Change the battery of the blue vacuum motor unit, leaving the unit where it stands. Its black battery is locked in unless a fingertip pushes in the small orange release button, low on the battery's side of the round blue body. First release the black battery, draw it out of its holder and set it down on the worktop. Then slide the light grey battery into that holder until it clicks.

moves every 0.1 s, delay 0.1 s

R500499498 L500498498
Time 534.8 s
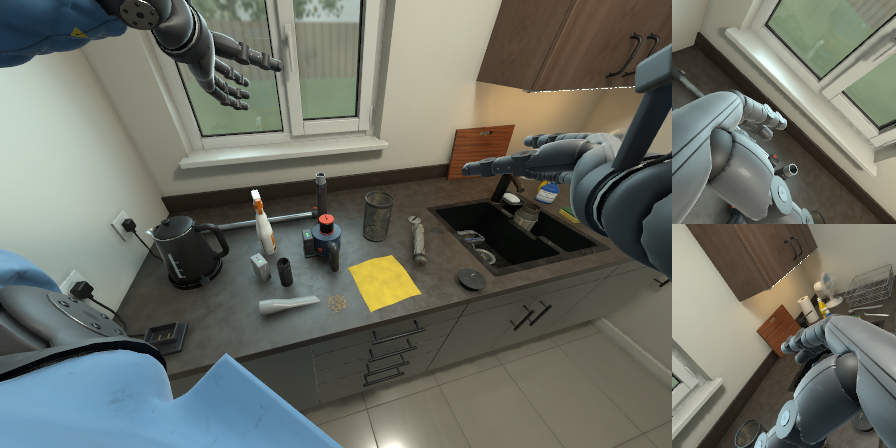C539 R556530324464536586591494541096t517487622i529606624m506607625r482607621e618519238 L463512378569539562573464442096t517513622i529394624m506393625r482393621e382508301

R500501498e501508502 L500501498
R501508498e502523505 L501508498e501502496
R501516498e502535506 L501516498e502506494
R501522499e502539507 L501521498e501513495
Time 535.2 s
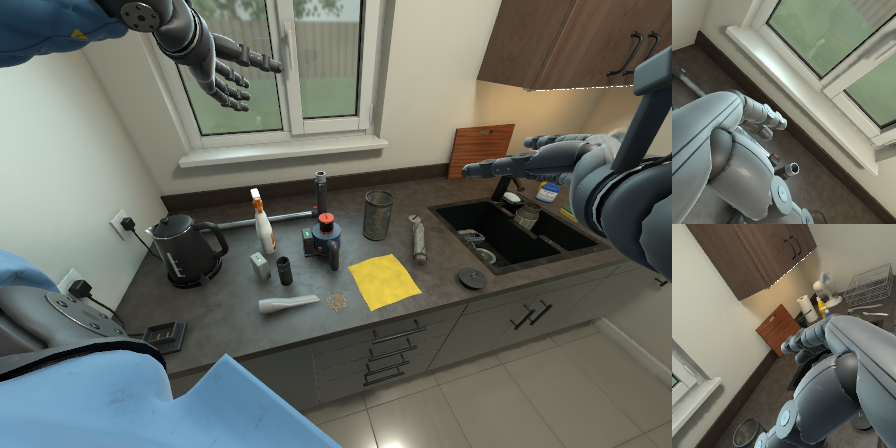C539 R556530324464537586591494541096t517487622i529606624m506607625r482607621e618521239 L463512377569539562573463442096t517513622i529394624m506393625r482393621e382506301

R501525499e501538506 L500524498e500517497
R500521498e501532505 L500520498e501516497
R500518498e500529504 L500518498e502516498
R500519498e500530505 L500518498e502517498
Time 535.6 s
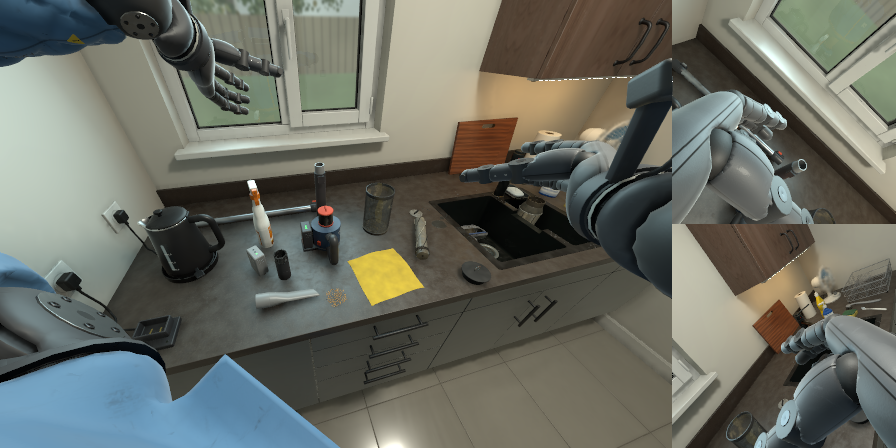C539 R556532323464537586591494541096t517487622i529606624m506607625r482607621e619528241 L462514377569538562573463442096t517513622i529394624m506393625r482393621e382504298

R500518498e500530505 L500517498e502516498
R500512498e500525505 L500511497e503513497
R500503497e500514503 L500503497e502505497
hold
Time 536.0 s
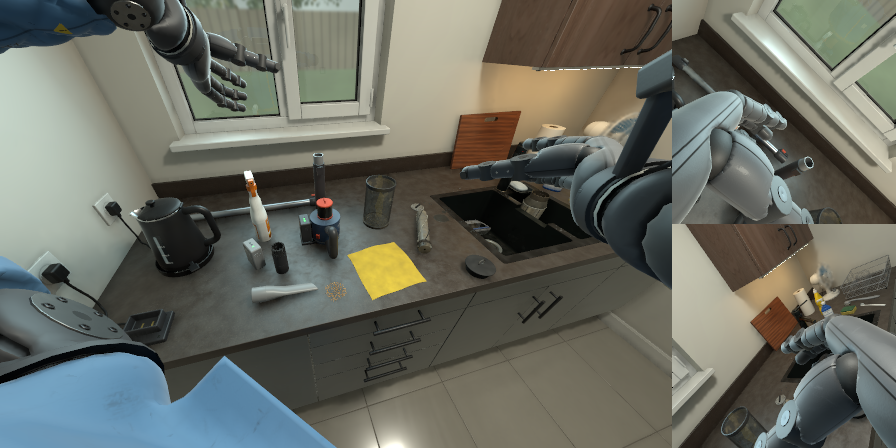C539 R555530322464537586591494541096t517487622i529606624m506607625r482607621e618531242 L461512376569539562573463442096t517513622i529394623m506393625r482393621e382503296

hold
hold
hold
hold
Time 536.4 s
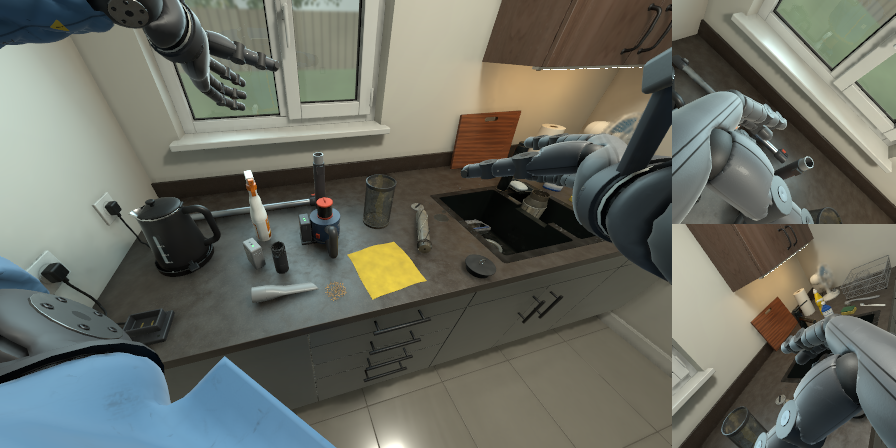C539 R555530322464536586591494541096t517487622i529606624m506607625r482607621e618532243 L461512376569539562573463442096t517513622i529394624m506393625r482393621e382503295

Lt500504499i501495498m500498499
Lt500512494i501491495m500491495r499495497
Lt500519489i502482489m500483489r499487492
Lt500519487i502481486m500482487r498484489
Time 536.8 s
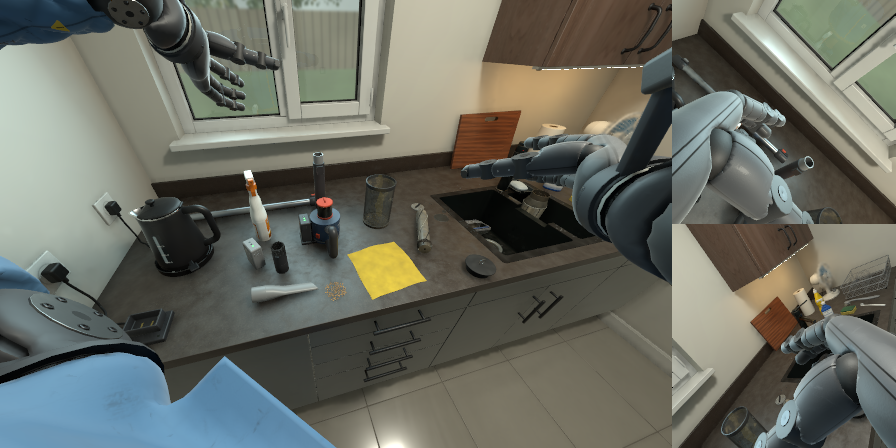C539 R555530322464536586591494541096t517487622i529606624m506607625r482607621e618532243 L461512376569539562573463442096t517521618i530389621m506388622r482390619e382503295

Lt500513490m500488491r498483487
Li501492491m500491493
Lr499493494
Lt500501499m500497497
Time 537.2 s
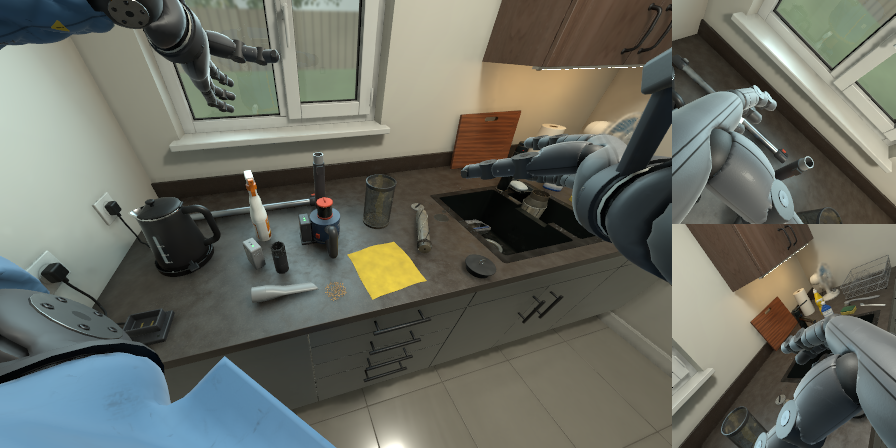C539 R555530322464536586591494541096t517487622i529606624m506607625r482607621e618532242 L461512376569539562573463442096t517536607i532371608m506371609r480372606e382503295

Li500499499
L502499498500500498500
L504501499498501495500
L507504501496502490500e498506504
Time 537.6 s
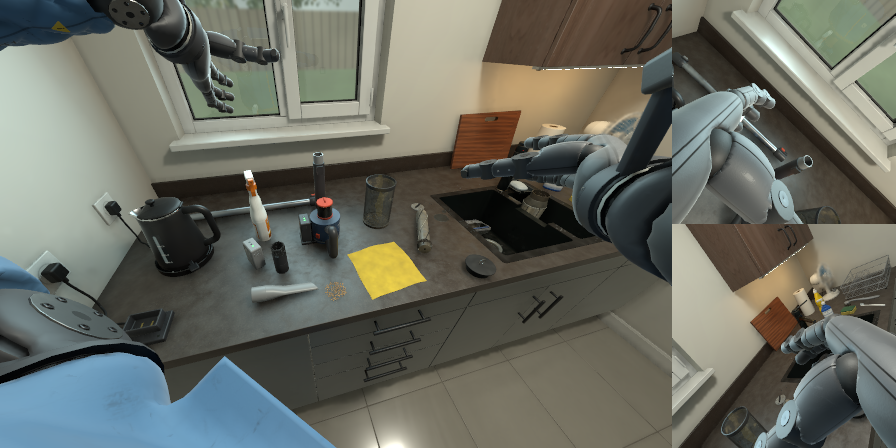C539 R555530322464536586591494541096t517487622i529606624m506607625r482607621e618532243 L462512376570537561572462442096t517537607i532370606m506369607r480370604e382503296

L509507502494503484500e497510505
L512508502491503479500e496515508
L515508503489503474500e496519511
L518507504487503469500e496523512
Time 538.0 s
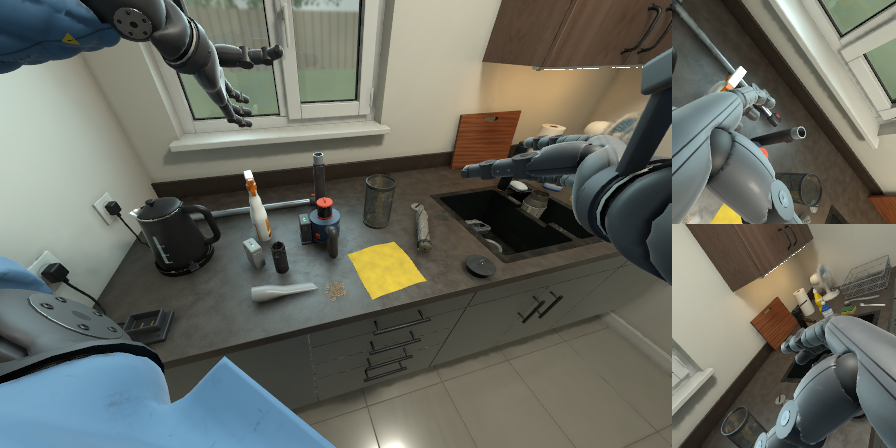C539 R555530322464536586591494541096t517487622i529606624m506607625r482607621e618532243 L467515377580524554556438445096t517537607i532370606m506369607r480370604e380508298

L519505504484503464500e496527513
L518503505481503460500e498529514
L516499508479502456500e498533514
L513497511476500452500e500537515
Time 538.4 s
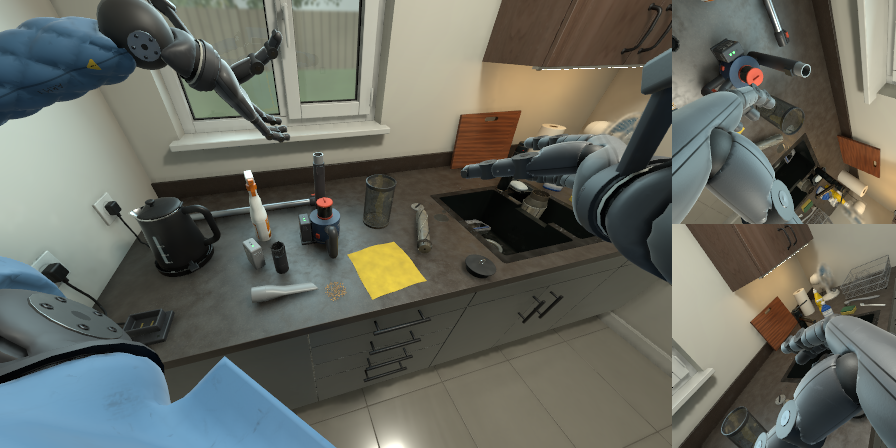C539 R555530322464536586591494541096t517487622i529606624m506607625r482607621e618532242 L475516380586489549508406466096t517537607i532370606m506369607r480370604e379520303

L509495515473499449500e502541515
L503496519471499447500e504542515
L496499525468498446500e507545513
L490502530466497445500e510546513
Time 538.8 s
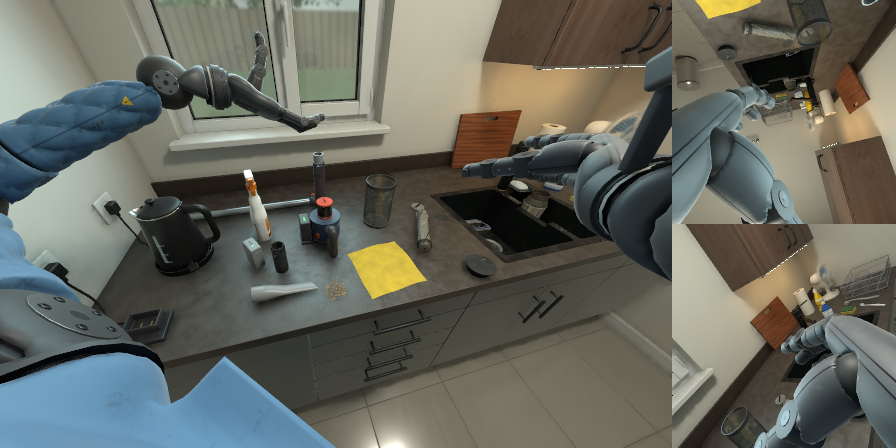C539 R555529322464537586591494541096t517487622i529606624m506607625r482607621e618532242 L477513389561454564436423506096t517537607i532370606m506369607r480370604e379537309

L484511534465496444500e512546510
L480522538464495444500
L477534540463494445500
L478546538463493446500
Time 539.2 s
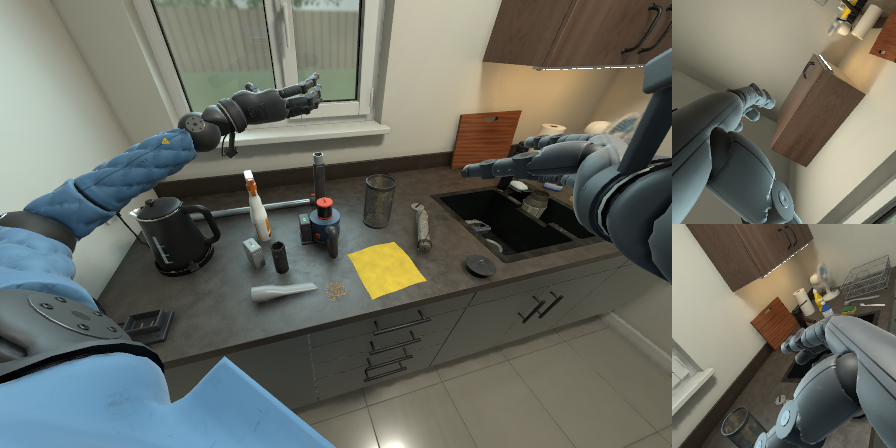C539 R555530322464536586591494541096t517487622i529606624m506607625r482607621e618532242 L468522407518466592403507521096t517537607i532370606m506369607r480370604e384557314

L480559535464492448500
L485569530464491450500e527544502
L491576523465490454500e526537501
L497579515466489458500e526533500
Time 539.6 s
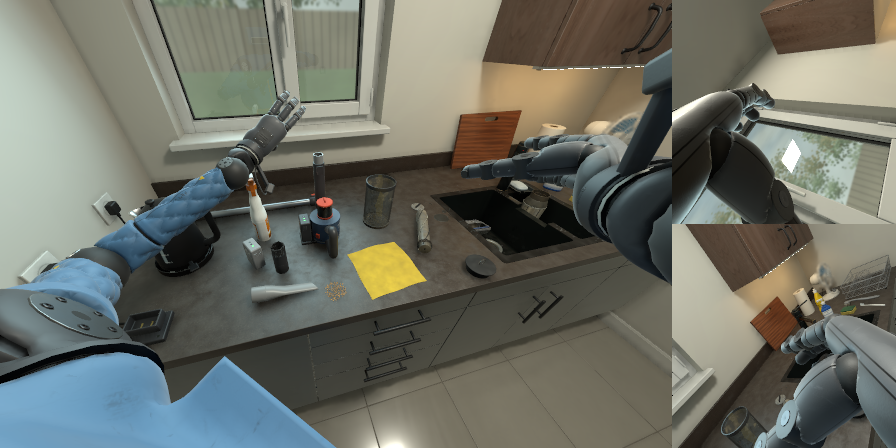C539 R555530322464537586591494541096t517487622i529606624m506607625r482607621e618532242 L460552423498519598438577484096t517537607i532370606m506369607r480370604e394577315

L503581506468488462500e527531498
L509579498470488467500e527527497
L513574491472488471500e525523497
L515566487474489475500e523520497
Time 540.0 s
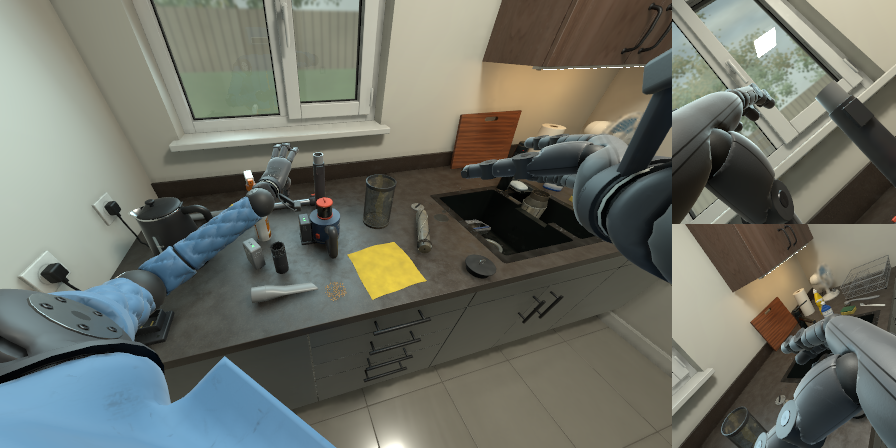C539 R555530322464536586591494541096t517487622i529606624m506607625r482607621e618532242 L462590425505563578491578438096t517537607i532370606m506369607r480370604e405590314

L516558484477490480500e521517497
L516548483481491484500e519514497
L515538483485493488500e516510498
L511528486488495492500e512507499
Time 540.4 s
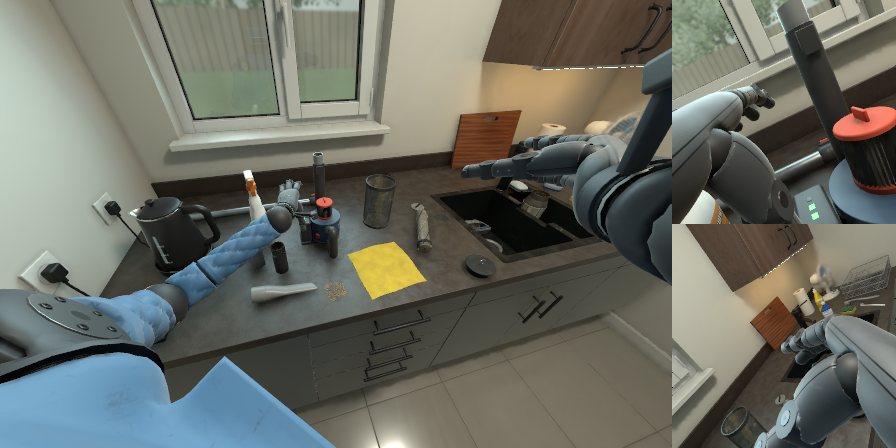C539 R555530322464536586591494541096t517487622i529606624m506607625r482607621e618532242 L469615417517582555522551417096t517537607i532370606m506369607r480370604e414598311

L507517490492496495500e508505500
L504507494496498497500
hold
L500498498
